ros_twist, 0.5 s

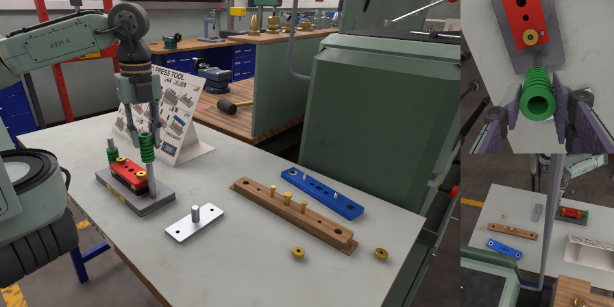R 510 129 198, 0 0 -100, 96 -27 0, 30. Base. Camera 198 -429 485, 65 60 -47, 68 -73 2

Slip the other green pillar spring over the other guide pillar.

twist: {linear: {x: 0.003, y: 0.002, z: -0.029}, angular: {x: 0.01, y: -0.01, z: 0.00}}
gripper: {position: 0.000}
cmd_vel: {linear: {x: 0.000, y: 0.000}, angular: {z: 0.000}}
